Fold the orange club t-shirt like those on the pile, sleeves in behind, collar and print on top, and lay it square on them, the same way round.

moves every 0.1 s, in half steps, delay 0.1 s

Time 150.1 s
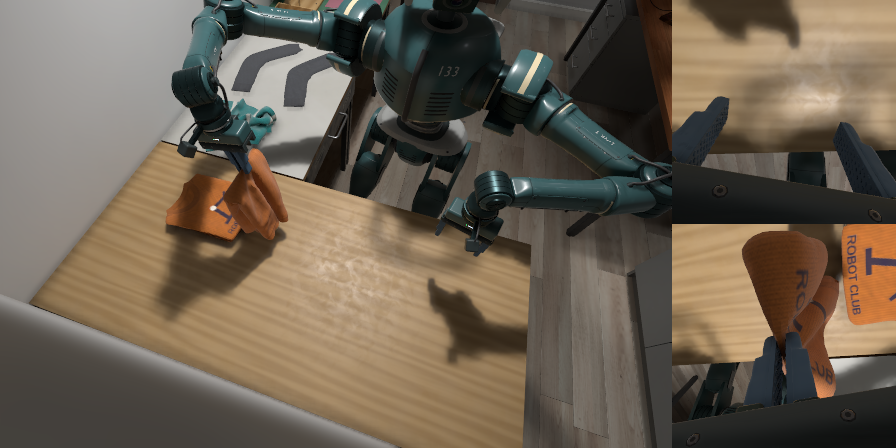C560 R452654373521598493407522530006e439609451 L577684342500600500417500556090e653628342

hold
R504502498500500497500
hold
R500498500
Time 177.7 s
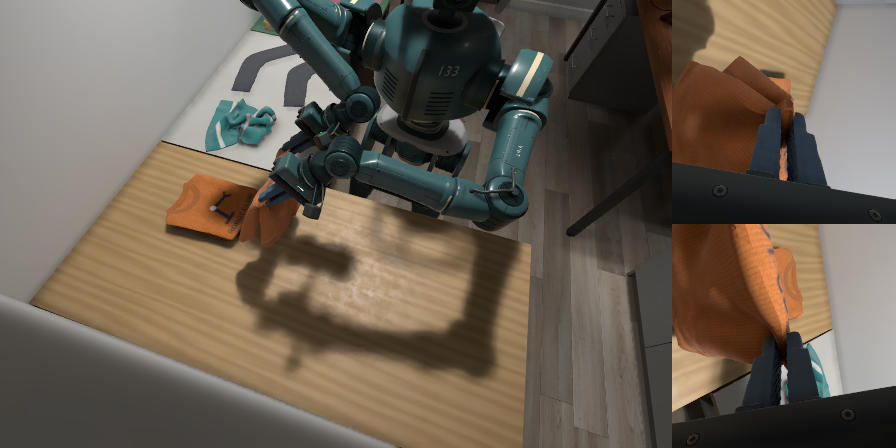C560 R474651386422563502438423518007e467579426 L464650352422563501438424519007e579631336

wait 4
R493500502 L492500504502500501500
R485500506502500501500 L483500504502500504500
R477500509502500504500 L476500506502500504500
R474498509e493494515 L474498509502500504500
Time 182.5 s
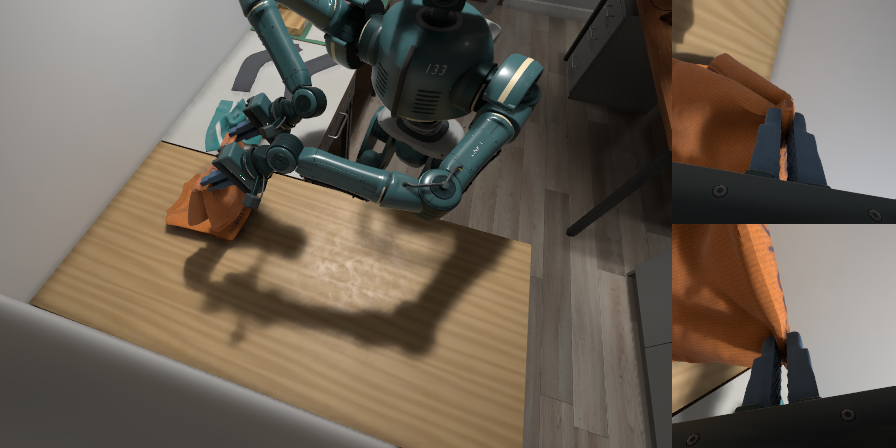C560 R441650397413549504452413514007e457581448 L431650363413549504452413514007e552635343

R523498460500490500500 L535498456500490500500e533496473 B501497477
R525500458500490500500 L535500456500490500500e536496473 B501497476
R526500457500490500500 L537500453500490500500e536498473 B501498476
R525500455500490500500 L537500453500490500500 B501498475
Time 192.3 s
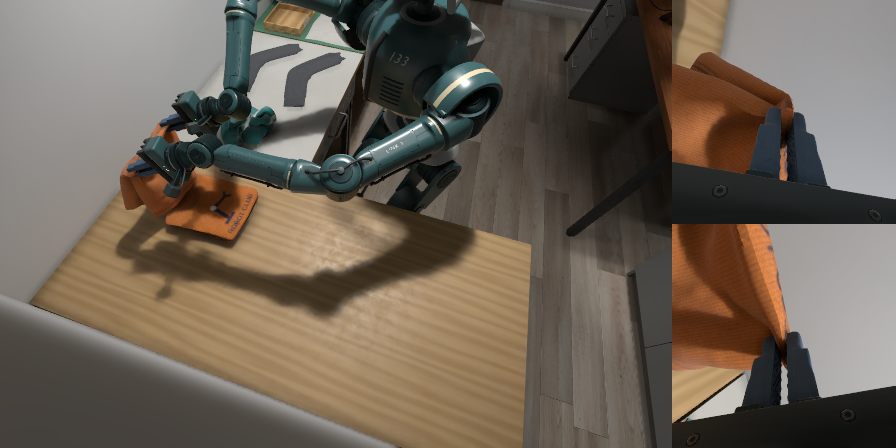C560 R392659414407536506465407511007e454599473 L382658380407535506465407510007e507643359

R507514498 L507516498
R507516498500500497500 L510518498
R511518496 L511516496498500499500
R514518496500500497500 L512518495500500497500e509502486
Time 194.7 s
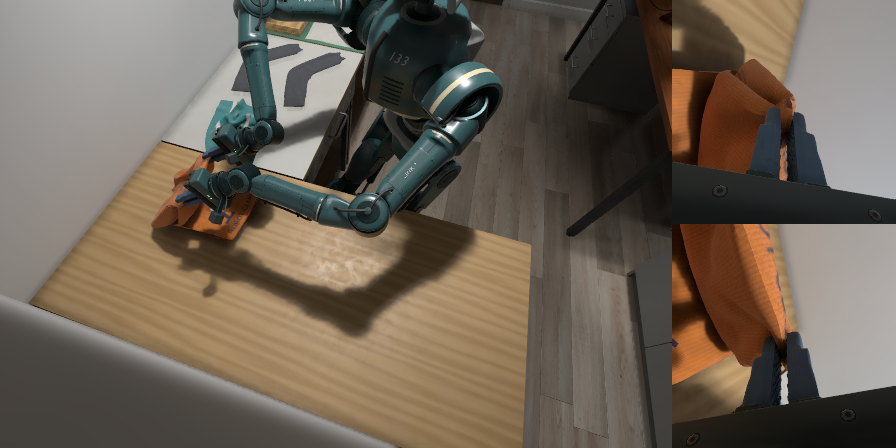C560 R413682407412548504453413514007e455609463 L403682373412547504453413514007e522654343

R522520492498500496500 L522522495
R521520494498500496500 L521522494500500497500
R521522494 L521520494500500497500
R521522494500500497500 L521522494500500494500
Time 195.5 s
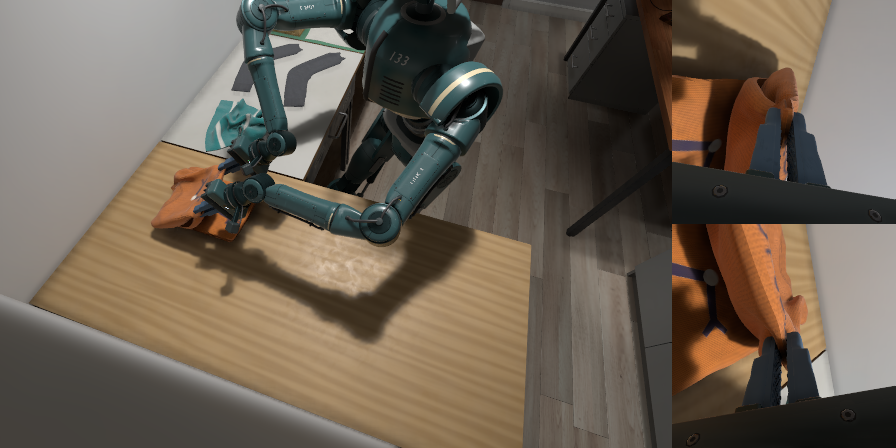C560 R422691404415552504449416515007e456614458 L412690370415552504449415515007e529658338

R519520493 L518520494500500497500
R518518494500500497500 L518518494498500496500
R517518496498500496500 L519518495498500496500
R517518496498500496500 L518518494
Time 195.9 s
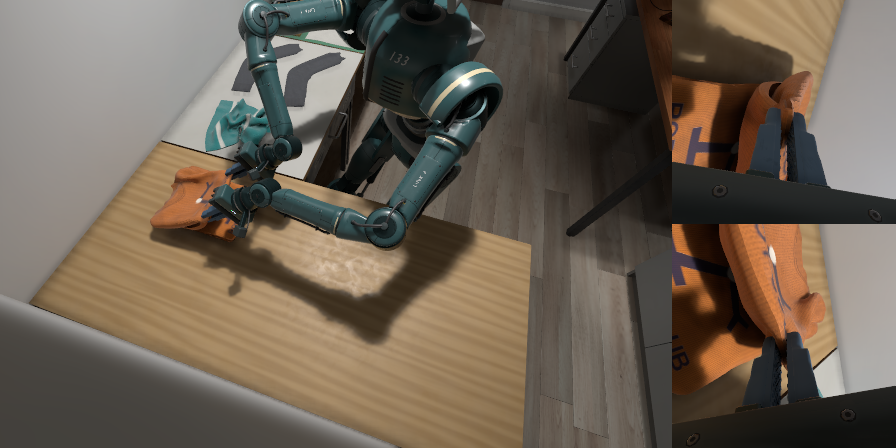C560 R426694403416554503447417516007e457617456 L415694369416554504447416515007e532659337

R518516494 L517518496500500497500e512500492
R518516494500500497500 L517516496500500497500e511496491
R517516496 L517514496500500497500e509500492
R515514497498500496500 L514514496500500497500
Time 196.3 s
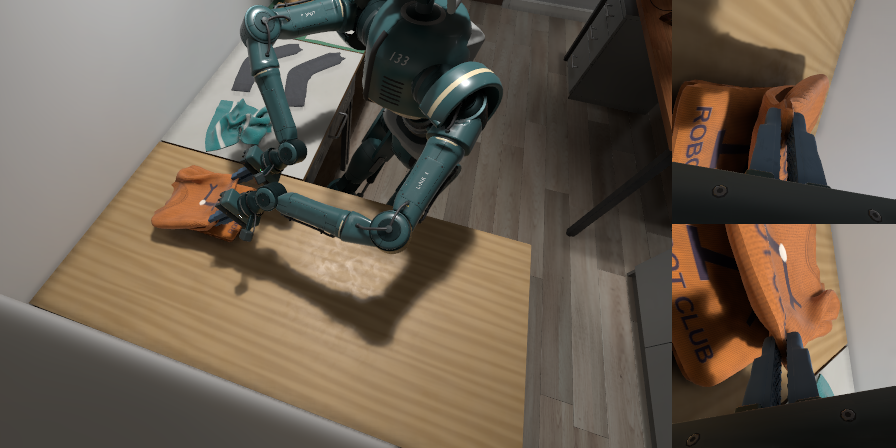C560 R430699402417556503445418517007e457619454 L419698368417556503445418516007e534660335

R514512496 L514514496498500496500
R514512496500500497500 L514514496
R514514496500500497500 L515514497500500497500
R514512496 L514512496500500497500
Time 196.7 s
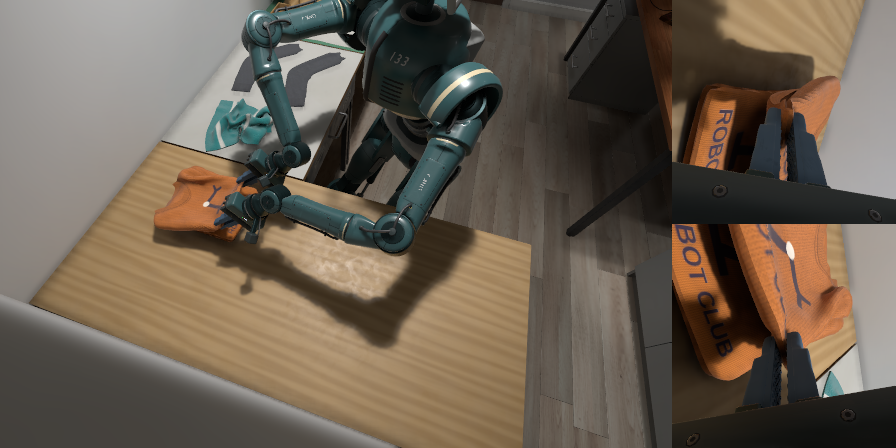C560 R433701401418558503444419517007e458621453 L422701367418557503444419517007e536661334

R514512496500500497500 L511510496
R511510496500500497500 L511510496500500497500
R511510496 L513510497
R510510498498500499500 L513510497500500497500
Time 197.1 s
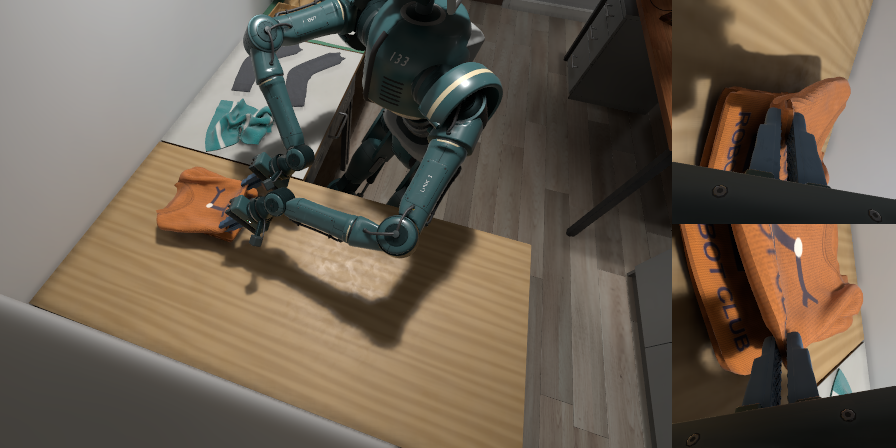C560 R436704400419559503442420517007e459623452 L425704366419559503442420517007e538661333

R510510498500500497500 L510510498
R510508498 L508508496
R510506498 L508506496498500499500
R507504498498500499500
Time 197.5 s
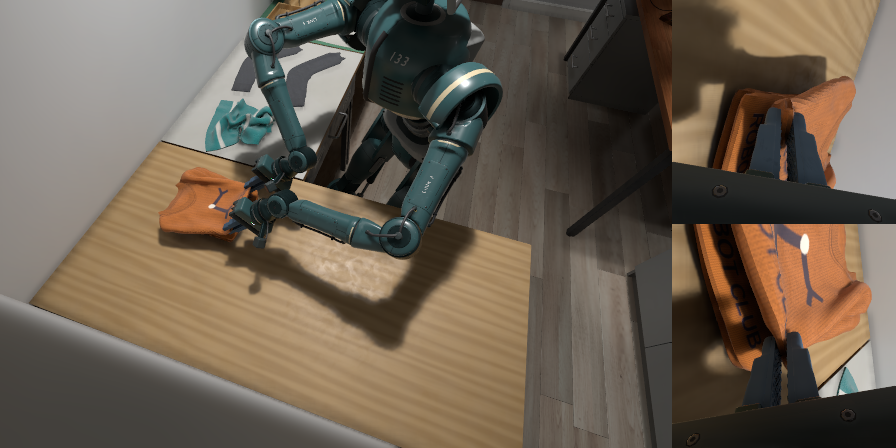C560 R438706399420560503441421518007e459625451 L427706366420560503442421517007e540662333

R501502498 L503502500
hold
hold
hold
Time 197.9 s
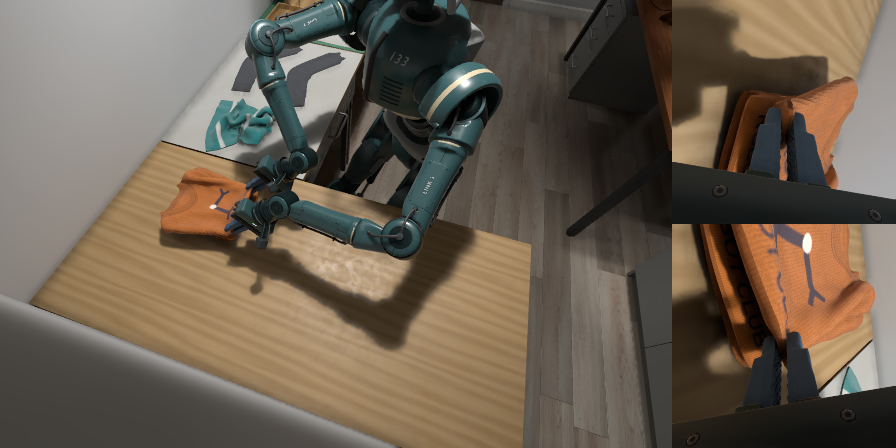C560 R438706399420561502441421518007e459625450 L428706365420560502441421517007e540662333

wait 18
R502502501
R503504500502498501500 L503502500
R503506500 L504504498
R503506500 L504504498
R503504500 L503502500
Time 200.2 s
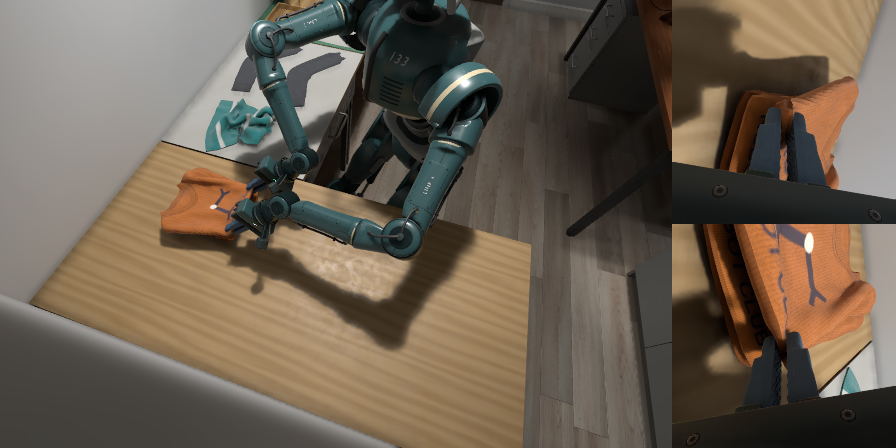C560 R439707399420560502441421517007e460625450 L428707365420560502441421517007e541662333

R503502500500500500505 L504502501501500498505
R503500500 L504500498
R503500500498500499507 L504500498498500499505
R504500498
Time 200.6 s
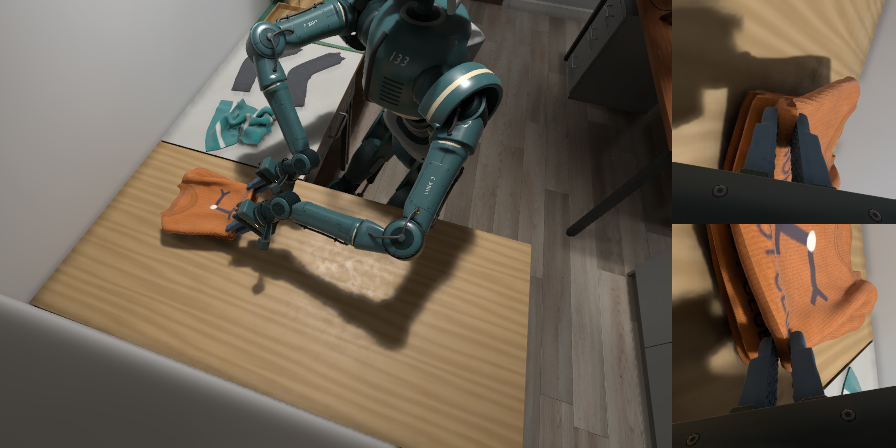C560 R439708399420560502441421517012e460626450 L429707365420560502441421517013e541662332

R501498498501500498509 L503500500500500500510
R501498498501500498500 L503500500501500498500
R504498498498500499506 L503498500500500497506
R504500498498500499500 L503498500
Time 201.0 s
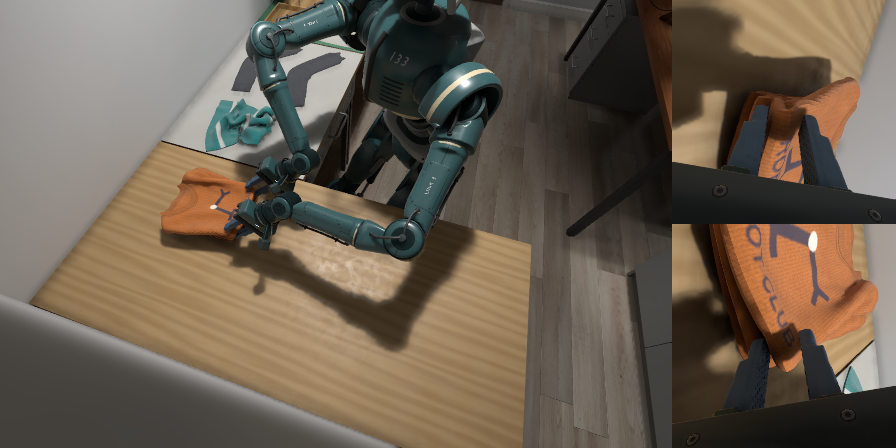C560 R440707399421561502440422517027e460626450 L430707365421561502440422517028e542662332

R504500498 L504498498500502500503
R510500498500500497500 L508500496501500498500
R515498497500500497504 L511498496500500497500
R518498494 L514498496
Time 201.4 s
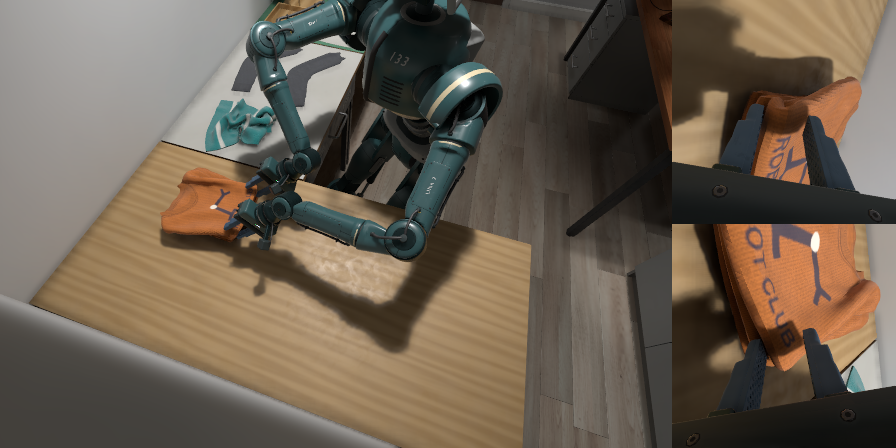C560 R441707398421562502439422518033e460625449 L431707364421562502440422518035e542662331

R523498491500500497500 L518498494498500499504
R526498491e505508494 L521500494498500496500e512488489
R526498493500500497503 L522498492
R522500495498500496500 L522496492500500497500
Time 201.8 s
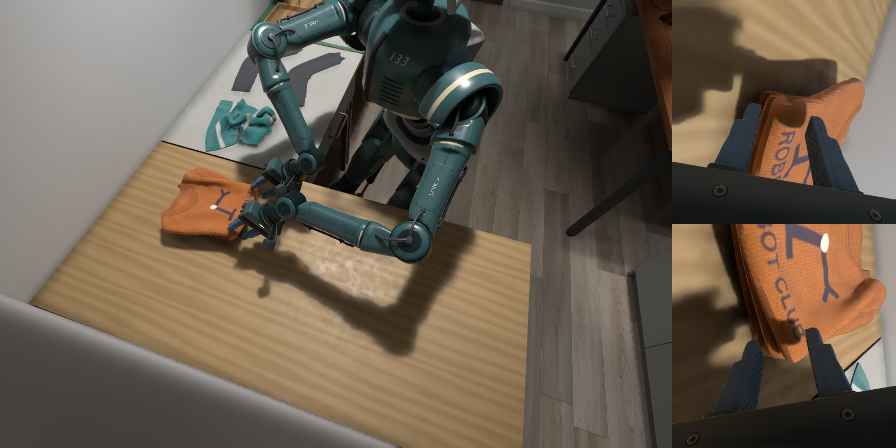C560 R446707397422563501438423518037e461626448 L434706363423563502438424518039e545660329

R519498495 L525498492500500497500
R514496496498500496500 L524498494498500496500
R510496498498500496500 L524498494498500496500
R506494502497500495500 L523496491498500496500
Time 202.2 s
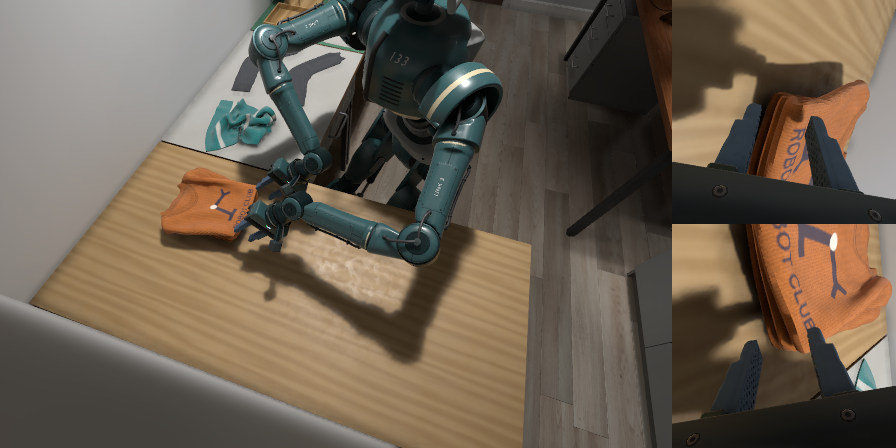C560 R450706396424565501436425519040e462626447 L439706362424565501436425519039e548659327

R506492505498498493500 L523494488500500497500
R504488508496498492500 L522492487500500497500
R505486509495496491500 L521494484500500494500
R507484514492496491500 L523492482
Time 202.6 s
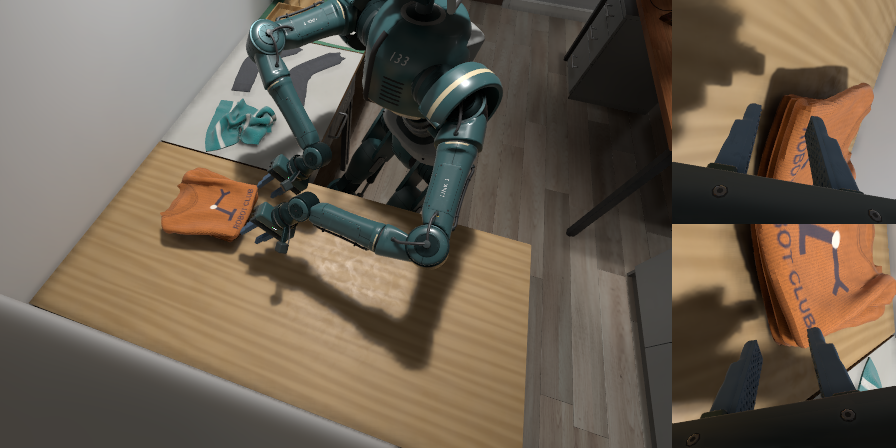C560 R451705397427569499432429520040e460624450 L444705359426567501435427520039e552657325

R508482515491496489500 L524492481498500496500e519480487
R509480518492496488500 L524490478498500496500
R507478519490496487500 L522490477498500496500
R508476522489496485500 L524490478500500494500
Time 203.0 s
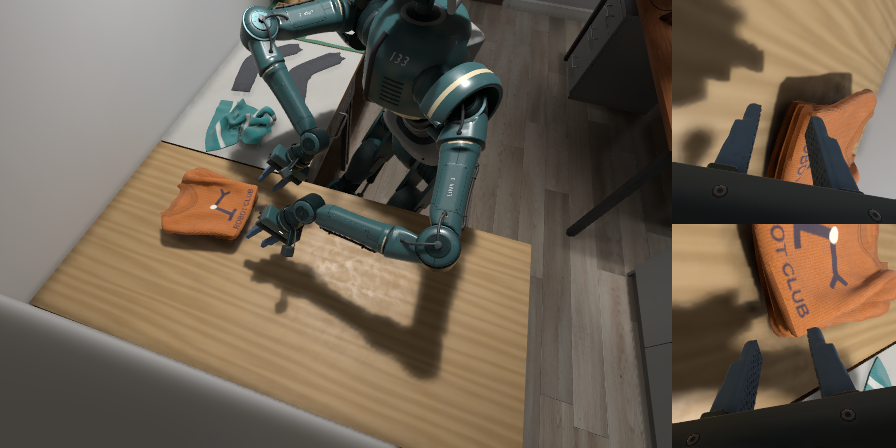C560 R453701399432573493427435522040e456620457 L448703356428569500432429520039e556653322

R508476522488494487500 L525490477498500496500
R509474523488494487500 L526488475498500496500
R508474522489496485500 L525490477498500496500
R504484517 L514492483500500497500
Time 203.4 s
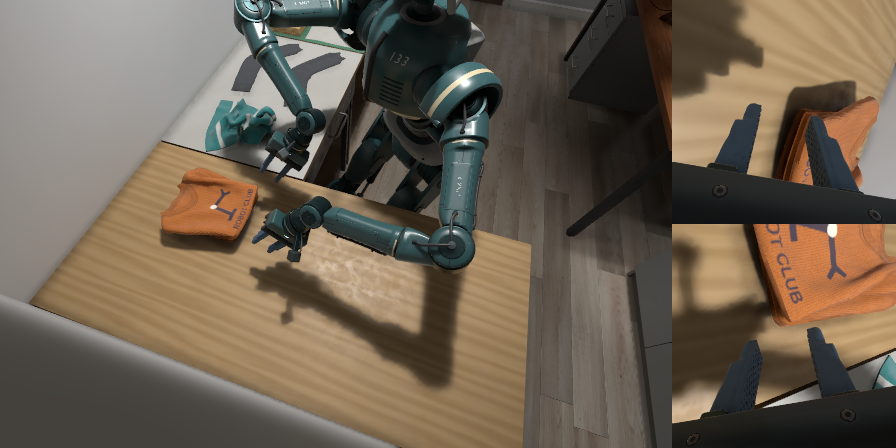C560 R455696404441579483420445524040e451615468 L454701350430572499430432521039e562650320

R500496506497498497500 L505498494
hold
hold
R492496501497506497500
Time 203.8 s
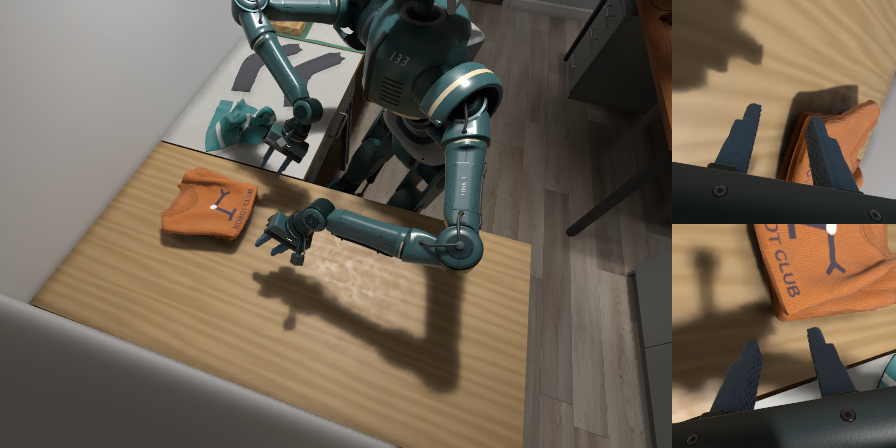C560 R455694406445581479417450525040e450614473 L456700348431572499429433521039e564649320

R483494501495510496500
R477492502493512496500
R475492502491514495503
R473492504491514495500
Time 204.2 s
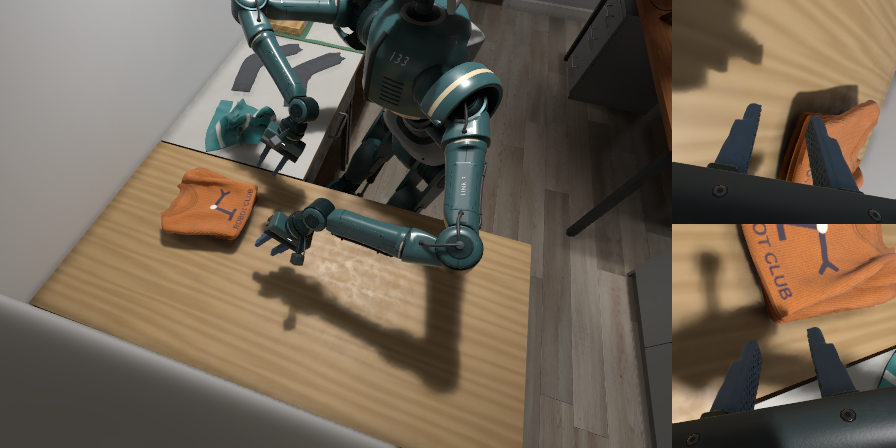C560 R453693407445581480418452530040e449614475 L456700348431572499429433521039e564649320

R471492504491516495500
R469490503490516497500
R467490501488518495500
R467492501488518495500
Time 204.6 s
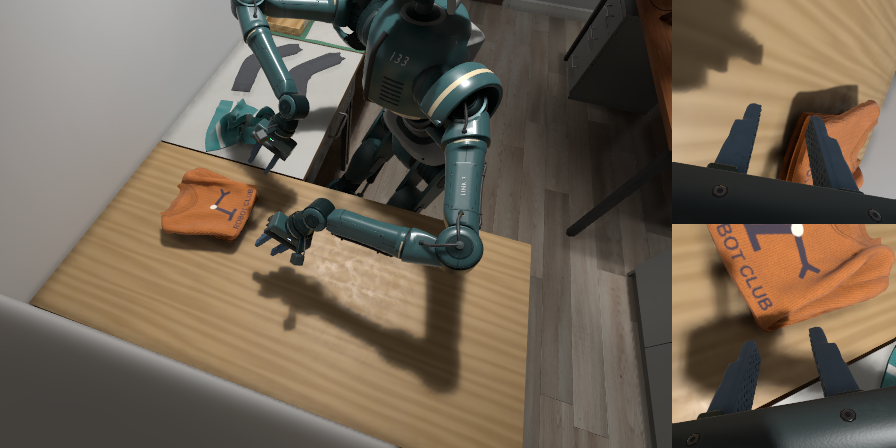C560 R446691407446582480421458543043e448615480 L456700348431572499429433521039e564649320

R466492503488520495500
R465492504488520495500
R463492503487522494500
R462494502487522494500
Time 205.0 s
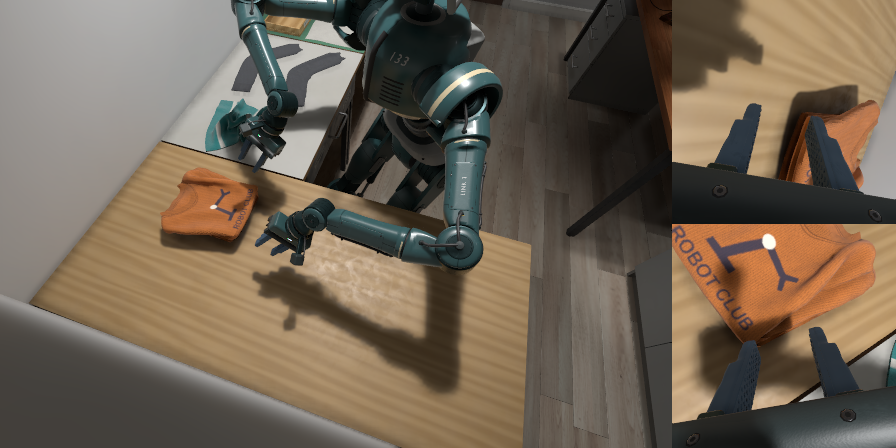C560 R439689408446582481426465558043e447616484 L456700348431572499429433521039e564649320

R462496502488524495500
R461496503490524494500
R462496502490524494500
R463498503488524495500
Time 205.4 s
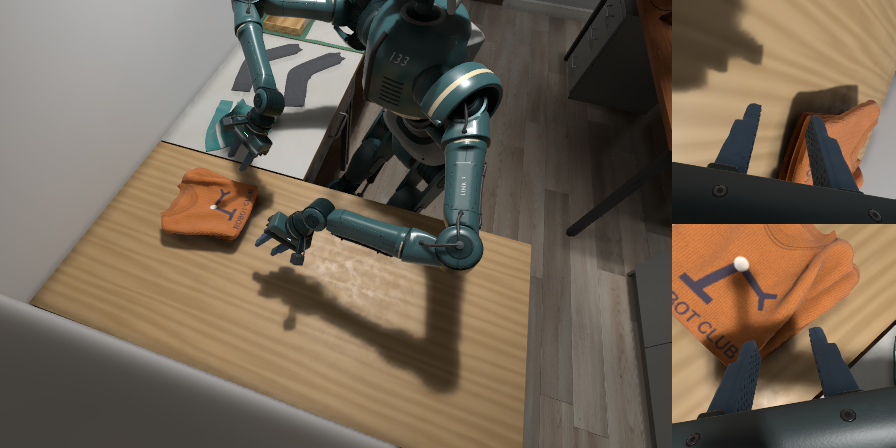C560 R432688409446582483435472571043e446617487 L456700348431572499429433521039e564649320

R463498503488526495500
R462500502488526495500
R463502500490526497500
R465504502490524497500
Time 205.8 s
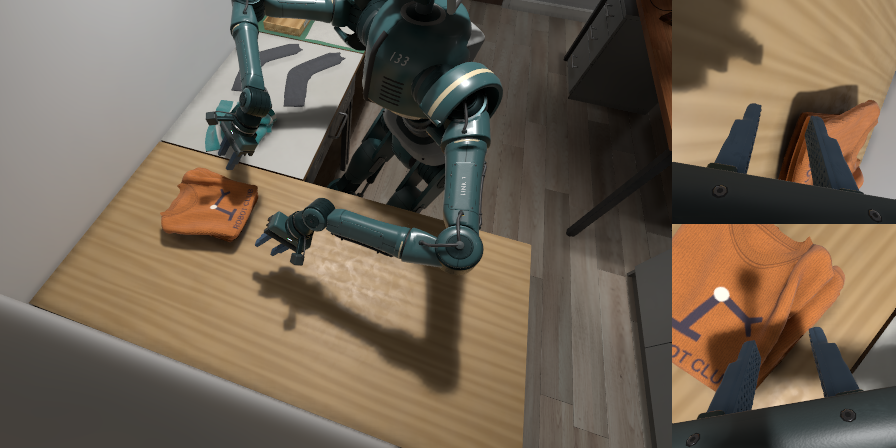C560 R424688409446583486449481584043e446619488 L456700348431572499429433521039e564649320

R467502501491524495500
R467504501491524495500
R469506500493524496500
R469508500493524496500
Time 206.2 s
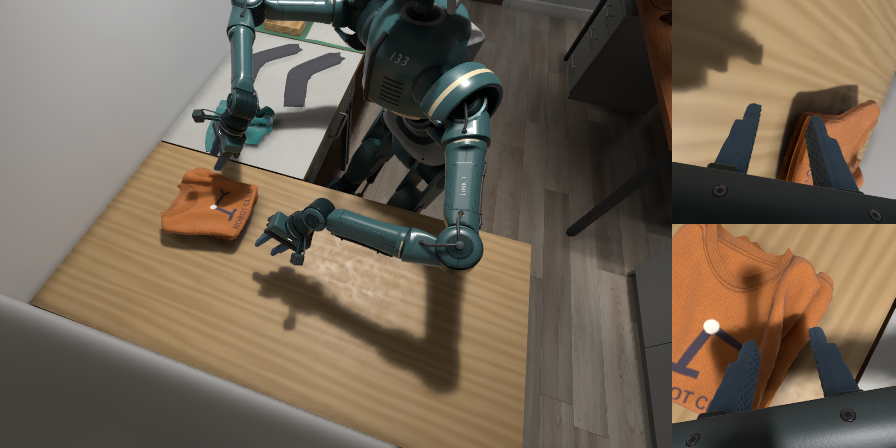C560 R416689410446584490467490594043e446621487 L456700348431572499429433521039e564649320

R470508501493524496500
R473510501494522498500
R473510501494520498500
R474510499495520496500
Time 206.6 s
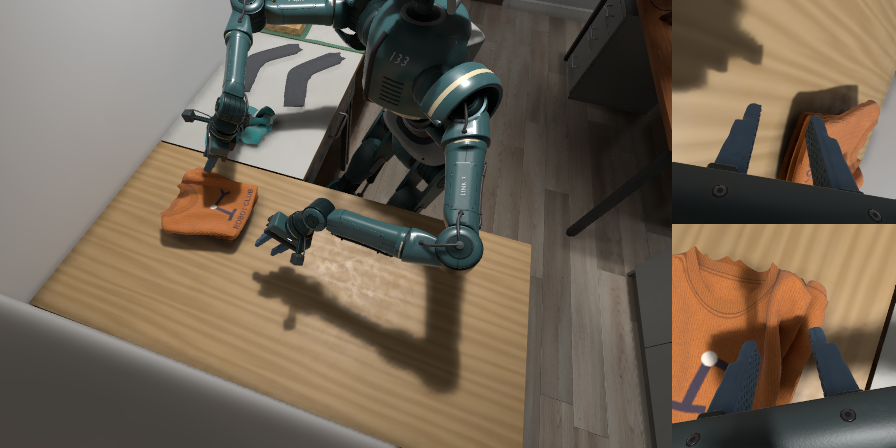C560 R410690410447585495483495598043e446624484 L456700348431572499429433521039e564649320

R477510499497520497500
R479512500497518497500
R479510500497516497500
R482510500497516497500
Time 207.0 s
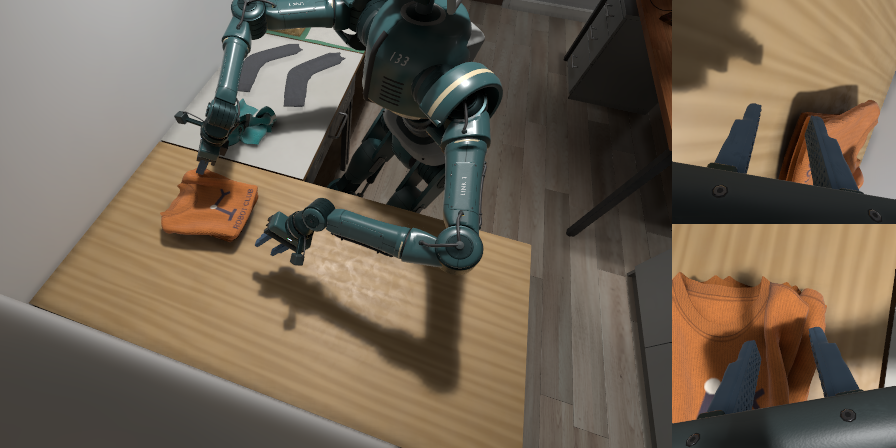C560 R405693410449586500497498600043e446626481 L456700348431572499429433521039e564649320

R484510500498514499500
R487510500498512499500
R488508498498512499500
R492504501
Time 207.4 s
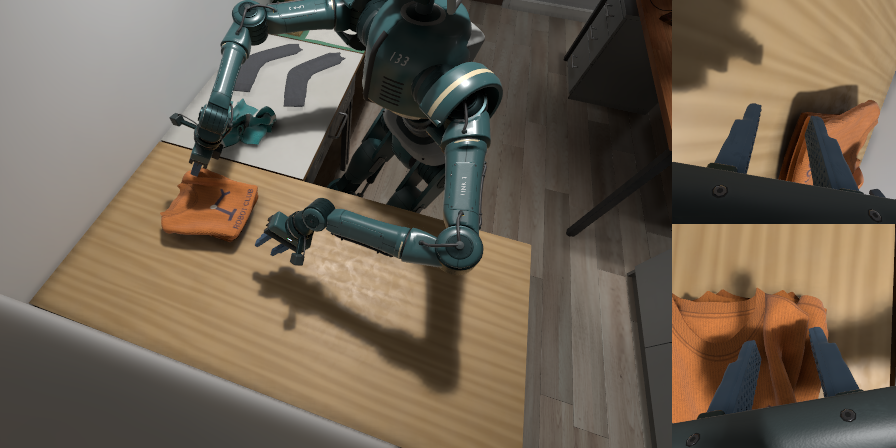C560 R401695410450586504507499600043e447628477 L456700348431572499429433521039e564649320

hold
R500500500
hold
hold
R498506499
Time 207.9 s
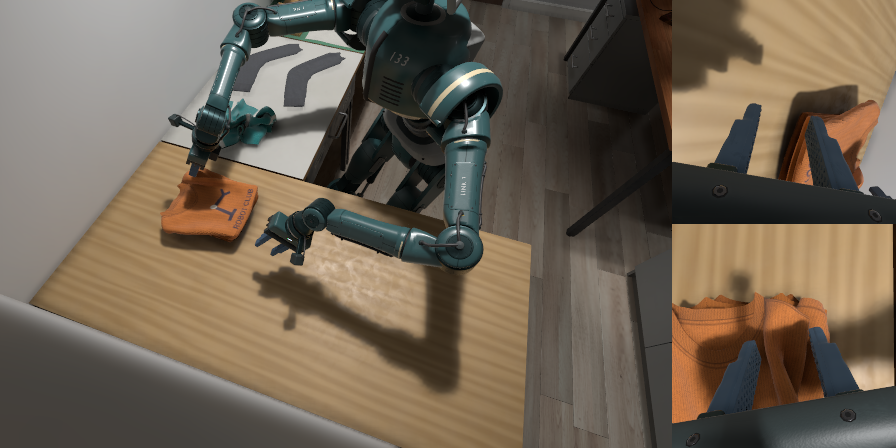C560 R400695410451587506511500599043e447629476 L456700348431572499429433521039e564649320

R497512497
R496516499
R494518500
R494522500
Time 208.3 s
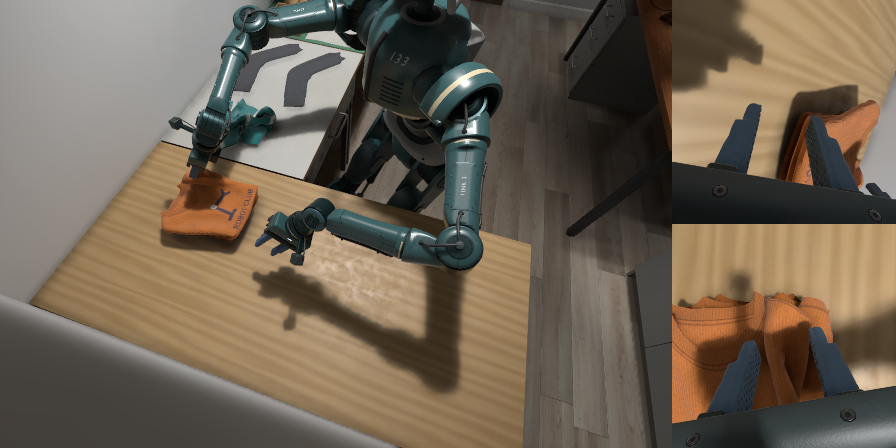C560 R399698410451587506511500599043e447630476 L456700348431572499429433521039e564649320

R494524498
R494522498
R494520498
R496516499
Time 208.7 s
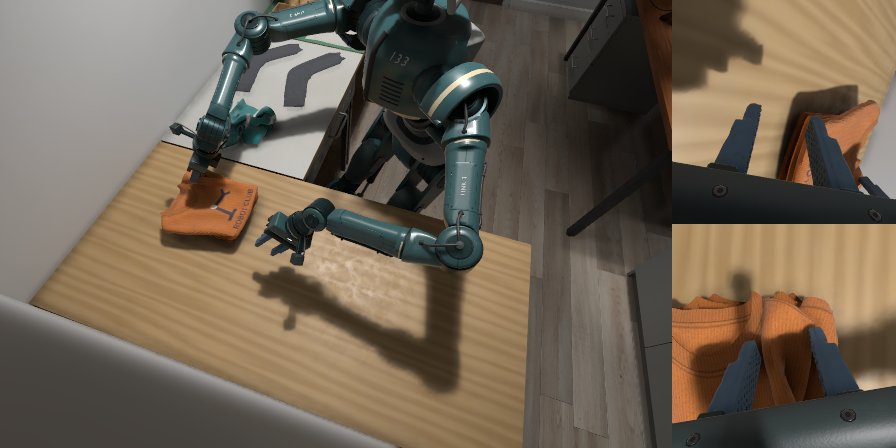C560 R398703409451587506511500599043e448633474 L456700348431572499429433521039e564649320

R496514499
R498508499
hold
hold
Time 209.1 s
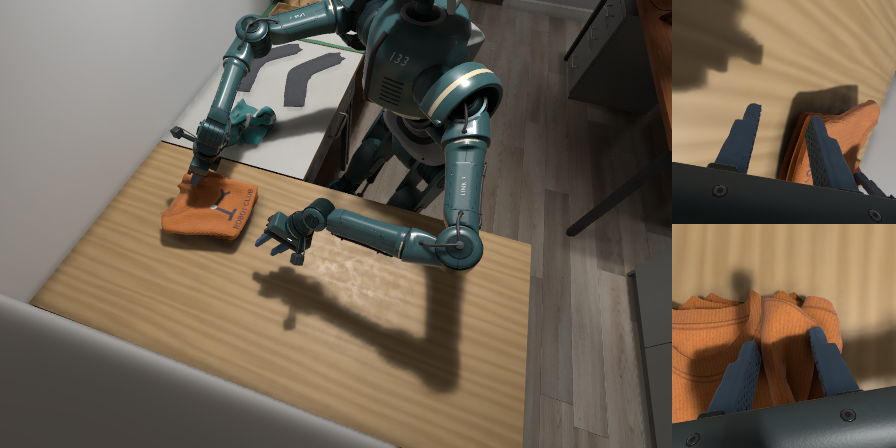C560 R398705409450587506511500599043e448635473 L456700348431572499429433521039e564649320

R500500500500500500493
hold
R498500499
hold
R500500500500500500491
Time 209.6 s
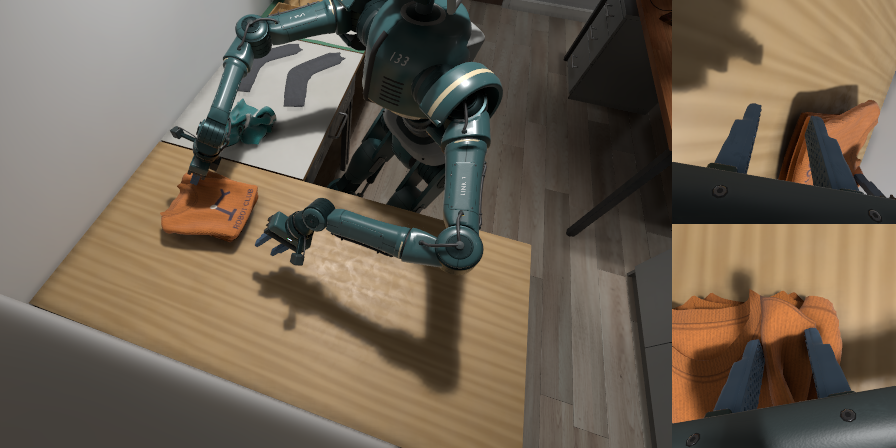C560 R398705409450587506511500599036e448635473 L456700348431572499429433521039e564649320

R500500500
hold
hold
R501500498500500500491
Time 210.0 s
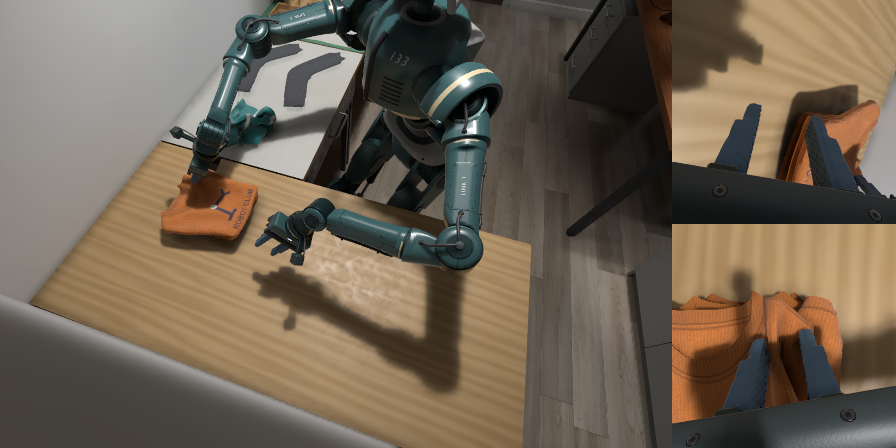C560 R397705409450587506511500599027e448635473 L456700348431572499429433521039e564649320

R500500497
hold
hold
R500502500
R500502500500500500492
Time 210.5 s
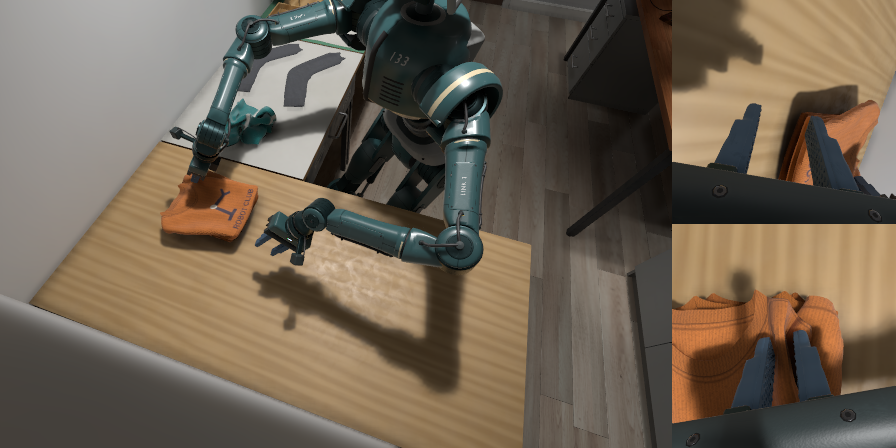C560 R397705409450587506511500599018e449635473 L456700348431572499429433521039e564649320

hold
R498500499500500500497
hold
R501500498500500500505
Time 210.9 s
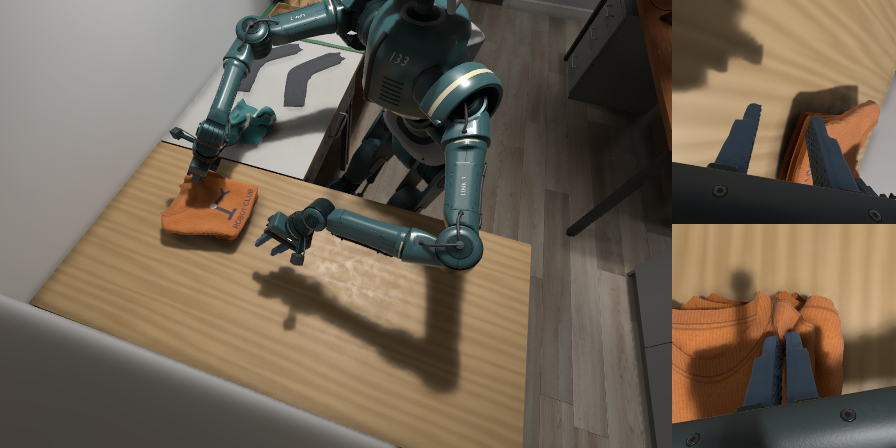C560 R397705408450587506511500599004e449635472 L456700348431572499429433521039e564649320

hold
hold
hold
R500500500500500500495
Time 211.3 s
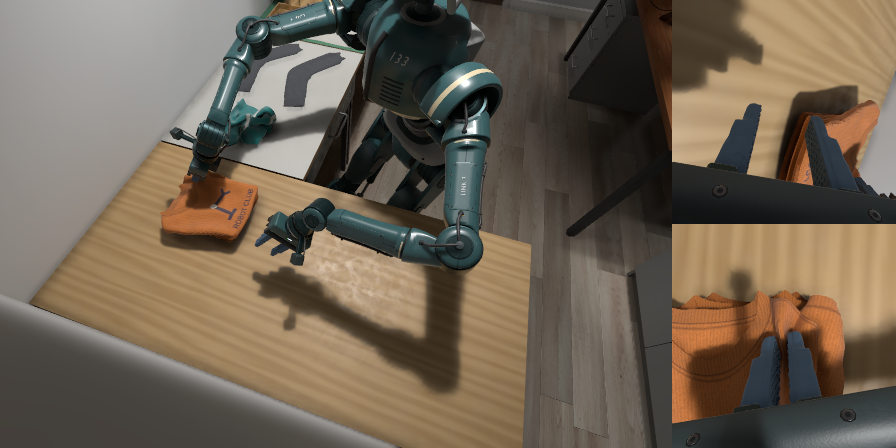C560 R397705408450587506511500599009e449635472 L456700348431572499429433521039e564649320

R498500499
hold
hold
hold
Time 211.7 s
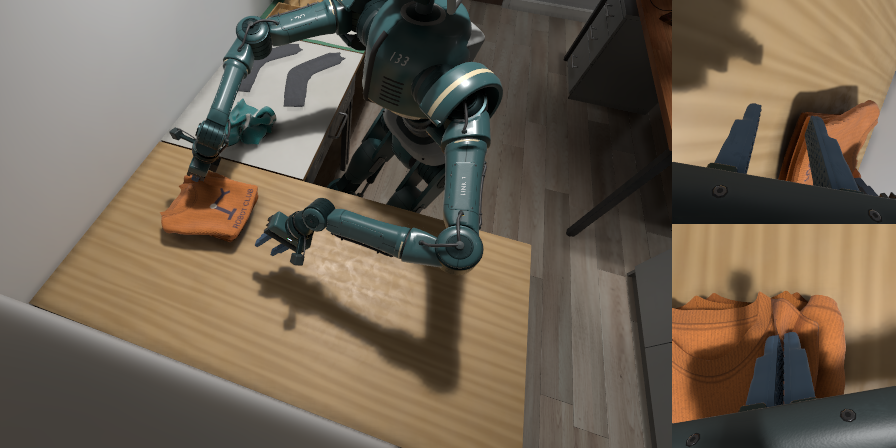C560 R397705408450587506511500599003e449635472 L456700348431572499429433521039e564649320

R500500500500500500490
R500498500499500502500
R502496501496500502500
R500494503493502502500
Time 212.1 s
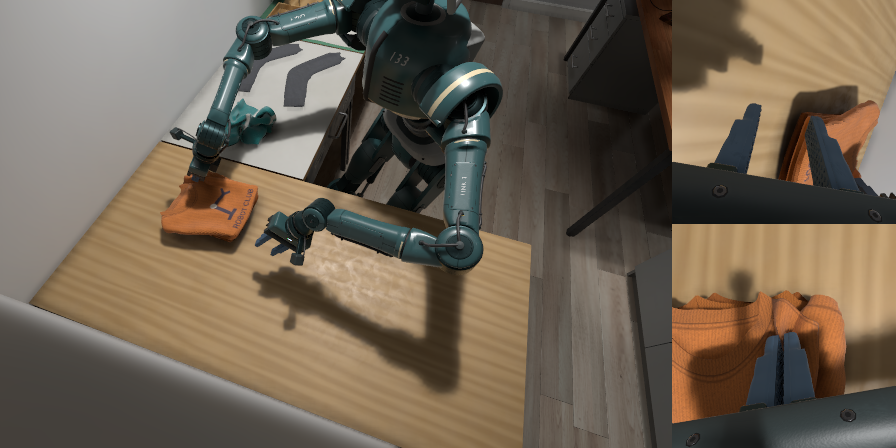C560 R397705408450587505511500599003e449635472 L456700348431572499429433521039e564649320

R502494504490502502500
R502496504489502504500
R500496506486502504500
R500496506485504506500
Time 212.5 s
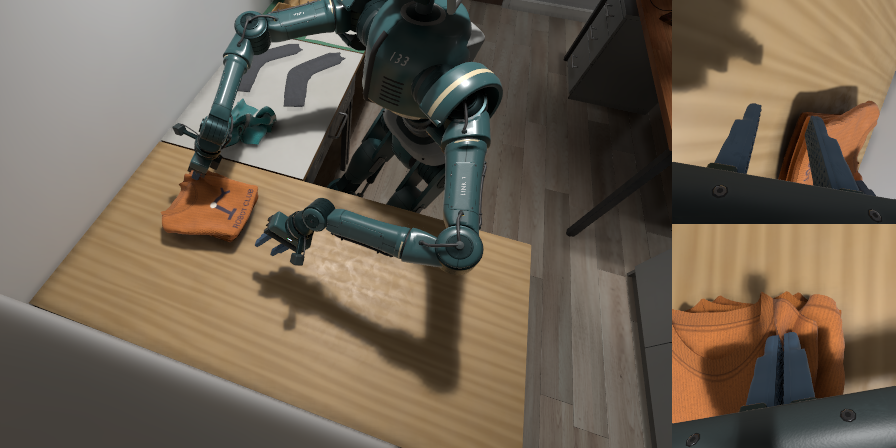C560 R398704409448586500512507599003e447634476 L456700348431572499429433521039e564649320

R500496506483504504500
R502498507483502504500
R502500507481502505500
R502502507479504506500
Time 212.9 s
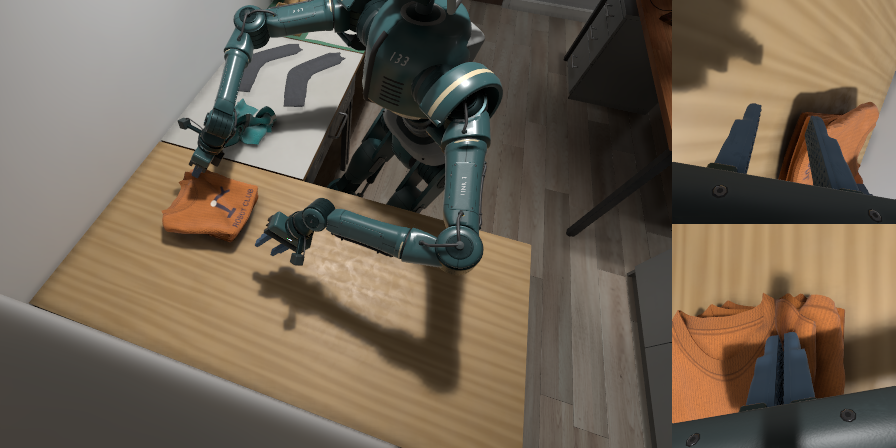C560 R398703410445583491514520597003e446634483 L456700348431572499429433521039e564649320

R502504507479504506500
R502504507481502505500
R501504508481502505500
R499504507482504506500
